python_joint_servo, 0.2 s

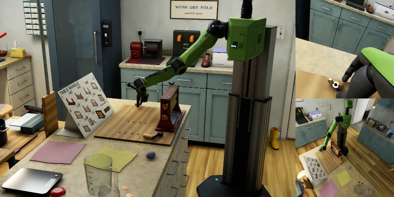R joints 22 36 49 -102 149, 351 -578 32, 3 -26 -96, -97 -23 3, 12, tips 15 28 124, 15 66 125, 6 44 75, -10 40 66. Torso joints 862. Base. Camera 2053 931 889, -72 -61 -34, -64 77 -1
arm.servo_j([0.383, 0.620, 0.847, -1.777, 2.594])
arm.gripper.move(0.012)
arm.move_thumb(0.015, 0.028, 0.124)
arm.move_index(0.015, 0.066, 0.125)
arm.move_middle(0.006, 0.044, 0.075)
arm.move_ring(-0.010, 0.040, 0.066)
torso.move(0.862)
base.move(0.000, 0.000, 0.000)

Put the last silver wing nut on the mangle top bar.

arm.servo_j([0.391, 0.619, 0.830, -1.767, 2.590])
